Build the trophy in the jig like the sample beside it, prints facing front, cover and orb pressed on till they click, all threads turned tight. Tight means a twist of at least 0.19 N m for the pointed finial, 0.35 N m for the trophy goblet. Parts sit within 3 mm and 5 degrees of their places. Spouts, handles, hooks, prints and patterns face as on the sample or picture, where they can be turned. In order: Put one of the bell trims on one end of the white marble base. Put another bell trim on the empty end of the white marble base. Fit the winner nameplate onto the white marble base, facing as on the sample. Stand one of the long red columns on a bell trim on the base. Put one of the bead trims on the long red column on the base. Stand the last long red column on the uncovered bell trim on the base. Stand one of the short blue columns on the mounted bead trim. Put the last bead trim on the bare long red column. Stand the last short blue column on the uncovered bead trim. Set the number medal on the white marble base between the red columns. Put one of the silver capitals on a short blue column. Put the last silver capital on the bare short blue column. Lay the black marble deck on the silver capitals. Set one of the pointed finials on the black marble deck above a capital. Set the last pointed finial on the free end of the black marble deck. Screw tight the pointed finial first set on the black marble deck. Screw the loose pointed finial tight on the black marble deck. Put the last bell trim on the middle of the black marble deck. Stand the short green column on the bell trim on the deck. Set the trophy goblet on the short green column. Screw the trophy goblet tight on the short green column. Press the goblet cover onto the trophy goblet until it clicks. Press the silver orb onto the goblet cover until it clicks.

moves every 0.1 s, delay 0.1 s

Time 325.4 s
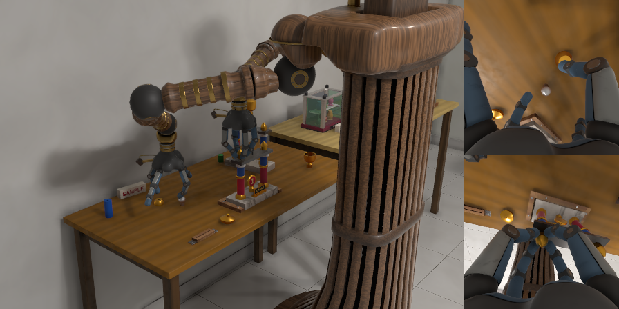C521 R506694762502600500594498533023t500480679i521500679m500523678r478501678e556600849 L437732753500600500411500545080t500557679i646500657m500458674r354500657e438614660

Lt500488494m500505493
R501500500 Lt500488489m500504494
R501501500 Lt500493493
R502502500 Lt500496494
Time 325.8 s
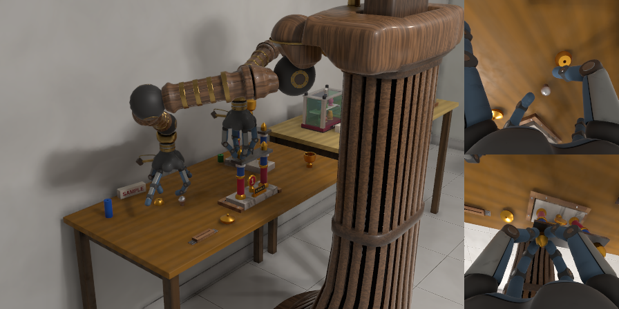C521 R506694762502600500594498533023t500480679i521500679m500523678r478501678e556600849 L437732753500600500411500545056t500541673i646500657m500465665r354500657e438614660

R502502500 Lt500496496m500501500
Lt500495498i497500503m500508496r502500502
Lt500501500i501500500m501500500r501500500
Lt500499498m500501500
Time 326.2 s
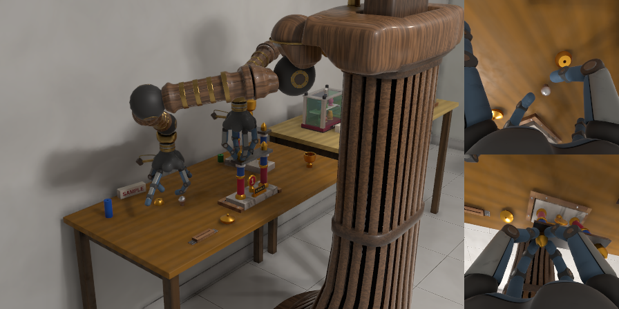C521 R506696762502600499594498533023t500480679i521500679m500523678r478501678e556601849 L437732753500600500411500545048t500535666i645500658m500467664r354500658e438614660

Lt500500497i501500499m500496502r499500499
Rm500496498 Lt500499498r495500496
Rt500501499i498500499m500498499r502500499 Lr495500496
Rt500499500i501500500m500501500r499500500
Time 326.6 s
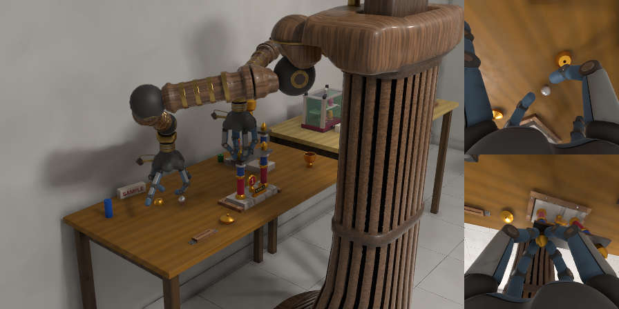C521 R506696762502600499594498533023t500480679i521500679m500523678r478501678e556600849 L437732753500600500411500545048t500534664i646500658m500466664r357500660e438614660

hold
Rt500498500i502500500m500502500r498500500
Rt500498500i502500500m500502500r498500500
Rt500497500i504500500m500504500r497500500
Rt500496500i504500500m500502500
hold
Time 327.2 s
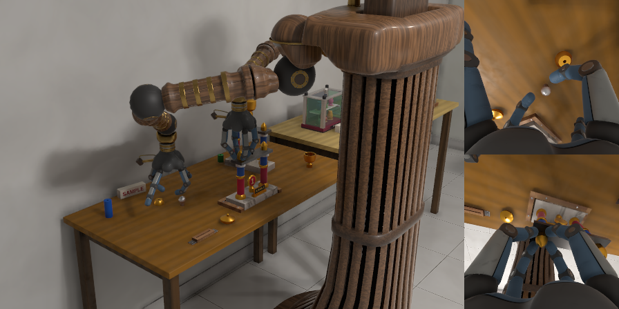C521 R506695762502600500594498533031t500476679i525500679m500526679r475501679e556600849 L437732753500600500411500545049t500534665i646500658m500466664r355500659e438614660

Rr499499500
hold
R501499499502500499500
R501499499504500498500
R502500499504500498500
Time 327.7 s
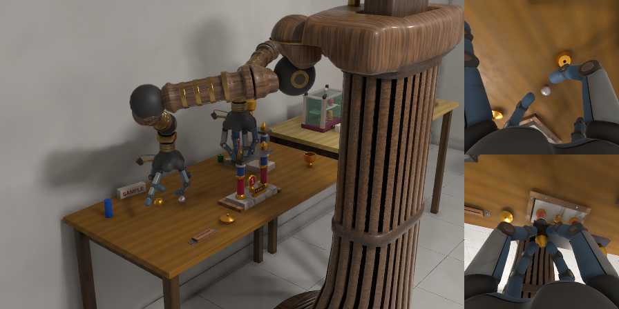C521 R506695762502600500594498533034t500473679i527500679m500527679r473500679e555600849 L437732753500600500411500545049t500534665i646500658m500466664r355500659e438614660

R502500499505500498500
R502499499503493498500e489493490 L502499500
R501499500500481498500i499500500
R501499501499474498500t500505500i495500500m500495500r505500500
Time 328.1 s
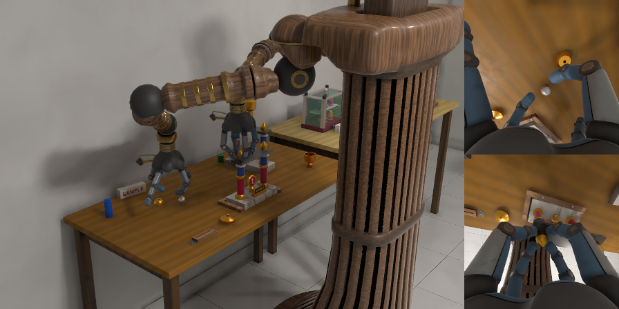C521 R506696762506600507593492537034t500473679i527500679m500527679r473500679e551598845 L437732753500600500411500545049t500534665i646500658m500466664r355500659e438614660

R502500500499473498500
R502500500499480498500t500505500i495500500r505500500
Rt500505500i494500500m500495500r505500500
Rt500500499i495500500m500495500r505500500
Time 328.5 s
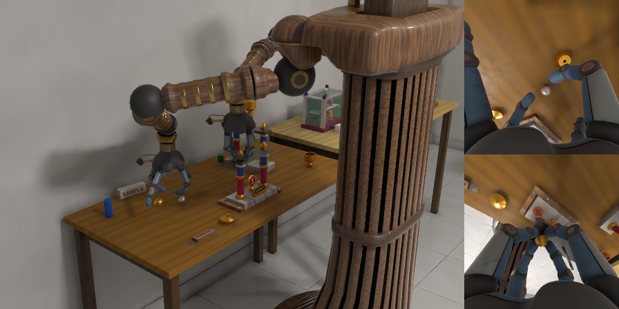C521 R506696762506600508573490568025t500478679i523500679m500523679r477500679e550597844 L437732753500600500411500545049t500534665i646500658m500466664r355500659e438614660

Rt500499500i497500500m500499500r501500500
Rt500504498i495500497m500495497r505500497
R502500500500511501500t500508497i491500495m500492495r509500495e500500500
R501500500501527503500t500507497i492500495m500493496r508500495
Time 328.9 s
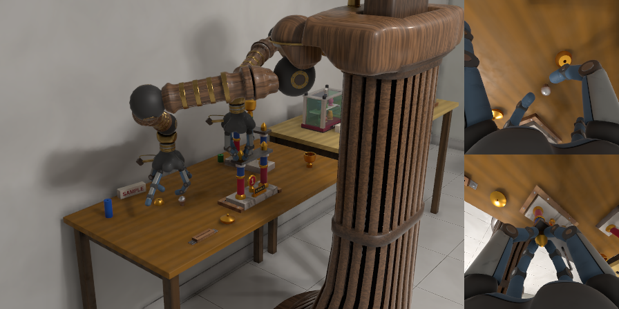C521 R506695762507600507572490568024t500478679i521500680m500521679r478500680e550597844 L437732753500600500411500545049t500534665i646500658m500466664r355500659e438614660

R501499500503539503500m500493496r508500496
R502499500503545503500t500506497i491500495m500491495r509500495e501506501
R501499500503547503500t500507496i489500494m500490495r510500495
R501498500503547504500
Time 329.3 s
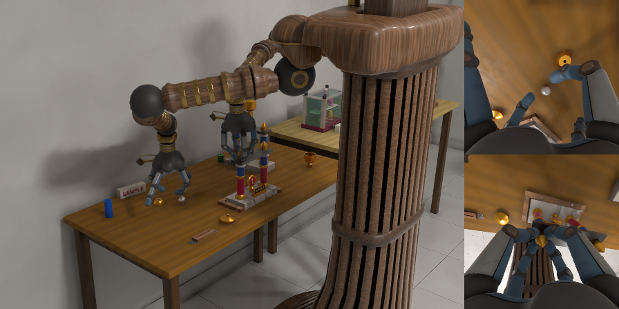C521 R506696762506600507597492522022t500479679i520500679m500521678r479500678e551598845 L437732753500600500411500545049t500534665i646500658m500466664r355500659e438614660

R501498500503547504500e500505499
R501499500503547503500
R501498500504546503500
R501498500504546503500e500506500
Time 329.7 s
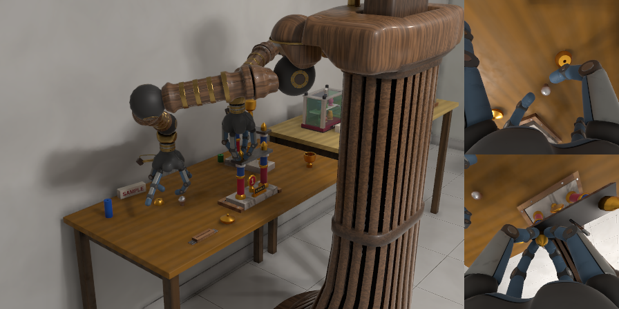C521 R506696762506600506587498452021t500479678i520500679m501520678r480500678e552601845 L437732753500600500411500545049t500534665i646500658m500466664r355500659e438614660

R502498500503547503500
R502498500503547504500e502507501
R501498500504547504500i489501494m499492496r509499496
R501498500504547503500e499507498
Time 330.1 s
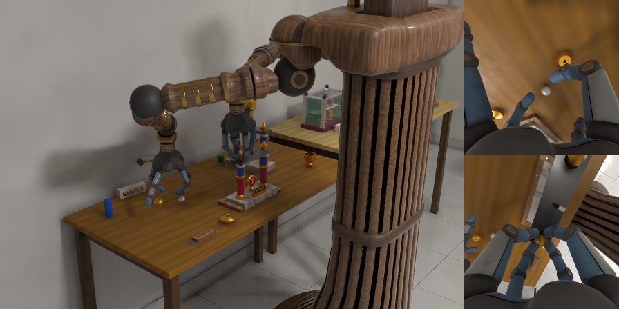C521 R506696762506600506534504406021t500479679i520499679m501520678r480500678e553605846 L437732753500600500411501545049t500534665i646500658m500466664r355500659e438614660

R501498500503547503500
R501498501503547503500e501509499
R502498501504547503500
R502498500504547503500e500508499
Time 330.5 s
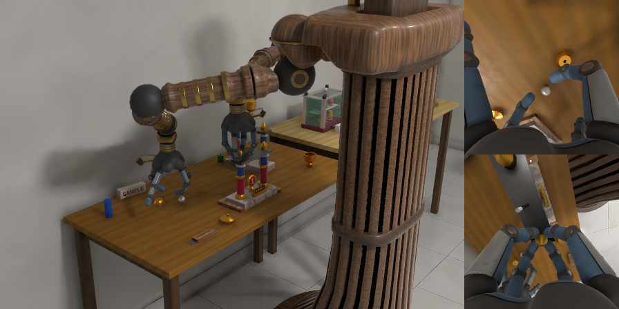C521 R506696762506600506463508407021t500479679i520500679m500520677r480500679e553609846 L437732753500600500411500545049t500534665i646500658m500466664r355500659e438614660

R502498500503547503500t500508496m499493497
R502498500503546503500e501509499
R502498500504546503500
R502498500504547503500e501510499
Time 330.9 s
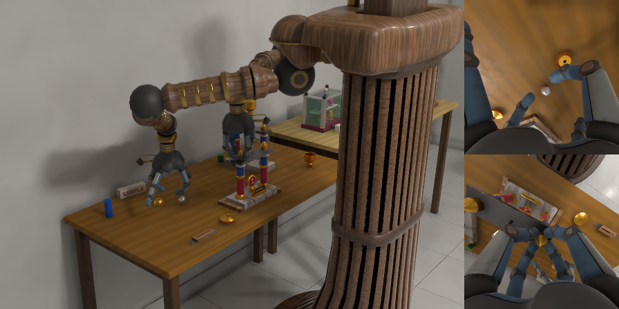C521 R506696762506600506416509447021t500479679i520500678m499519677r479500679e554613846 L437732753501600500411501545049t500534665i646500658m500466664r355500659e438614660

R502498500503547503500
R502498501503547503500t500508496i491500496m501493497r511500494e502510499
R502498501503547503500
R502498500503547503500e502510499
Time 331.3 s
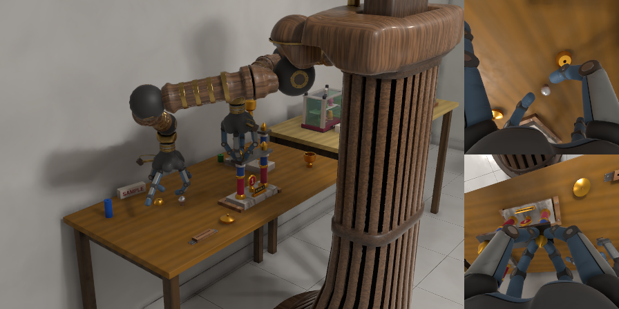C521 R506696762506600507401505516021t500479679i519501678m499520678r479500679e555618846 L437732753500600500411500545049t500534665i646500658m500466664r355500659e438614660

R502498500504547503500
R502498500504546503500
R502498500503546503500e503514498
R502498500503543503500t500505498i495500498m500495498r507500497
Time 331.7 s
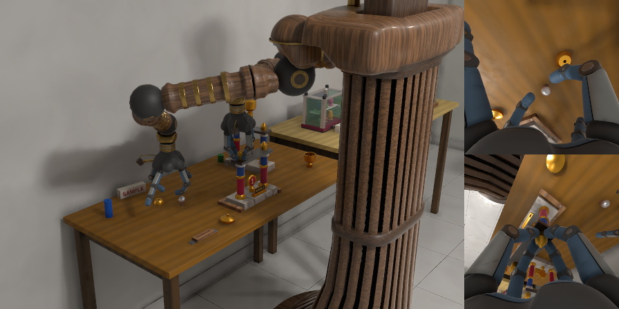C521 R506696762506600507436498577021t500480679i520500678m500521678r479500679e557624845 L437732753500600500411500545049t500534665i646500658m500466664r355500659e438614660

R502498500503536502500t500501500i499500500m500499500r501500500
R502498500502519501500t500499500i501500500m500501500r499500500
R502499500500491499500t500498500i501500500r498500500e498493501
R502499500498467498500t500498499i502500499m500502499r498500499
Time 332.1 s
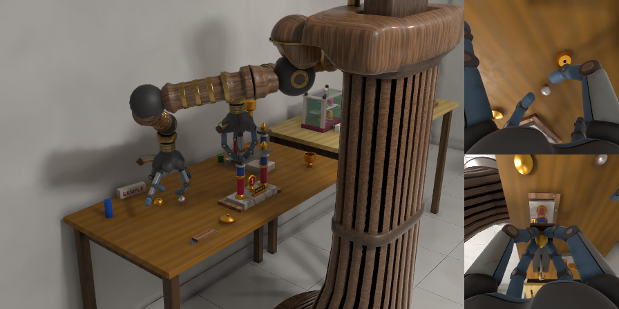C521 R506696762506600507491493599023t500479679i521500679m500522679r478500680e558629844 L437732753500600500411500545049t500534665i646500658m500466664r355500659e438614660

R502499500497456497500t500497499i502500499m500502499r497500499
R502499499497453497500t500496500i505499500m500505500r496500500e496485502
R501499499497452497500i505499500m500504500r496500500
R501499500497452496500i504499500e496485501
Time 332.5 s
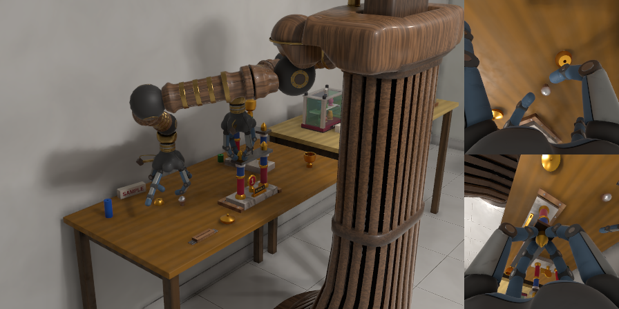C521 R507696762506600507436498577029t500476678i524501678m500524678r475500679e556623845 L437732753500600500411500545049t500534665i646500658m500466664r355500659e438614660

R501500501497453496500t500499500i502500500
R501499500497453497500e498487502
R502499500497453497500
R501499500497453497500i499500500
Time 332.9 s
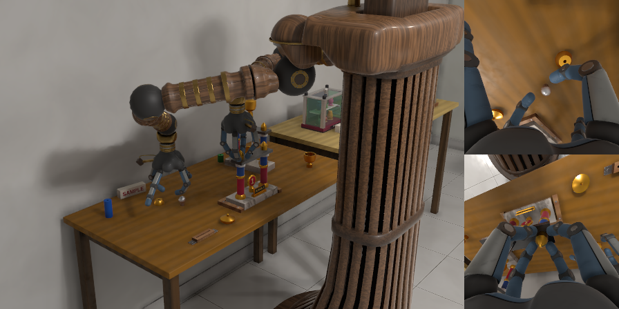C521 R506696762506600507401505515034t500473679i528500679m500527678r473500679e555617846 L437732753500600500411501545049t500534665i646500658m500466664r355500659e438614660

R501499500497452496500e497489500
R502499500497452496500
R501499500497453497500e498489500
R501499500497453497500
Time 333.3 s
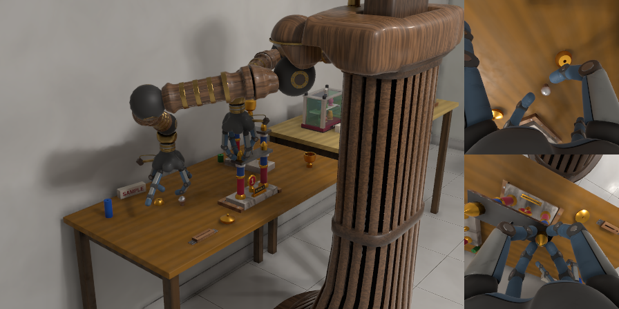C521 R506695762506600507417509445034t500473679i527500679m500527678r473500679e554612846 L437732753500600500411500545049t500534665i646500658m500466664r355500659e438614660

R502499500497452497500e498489500
R502500500497452497500
R501499500497453497500
R501499500497453496500e498490500
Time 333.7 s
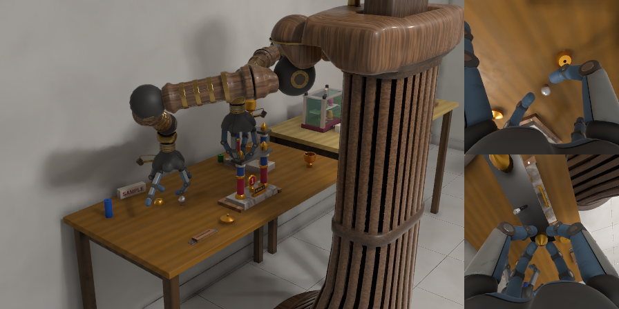C521 R506696762506600507476509403034t500473679i527500679m500527678r473500679e553607846 L437732753500600500411501545049t500534665i646500658m500466664r355500659e438614660

R502499500497452496500
R502499500497452497500
R501499500497453497500e499493500
R501499500497453497500
